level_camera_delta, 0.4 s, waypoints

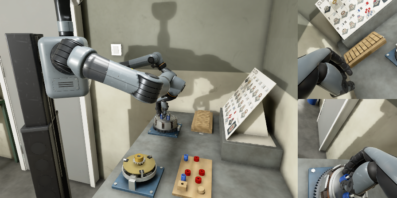R 69 421 1046, -1 100 0, -53 -1 85, 13, tips 16 32 124, 25 62 125, 6 61 125, -14 43 56. L 139 320 1284, 0 100 1, -95 0 30, 13, tips 17 -32 124, 25 -62 124, 6 -61 124, -13 -40 66. Base. Camera 524, 0 30 95, 100 1 0

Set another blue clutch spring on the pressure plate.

R500500500500500500511t500494500i501506500m500506500r500498506 L500500500500500500501t500500500i500500500m500500500r500500500 B500500500
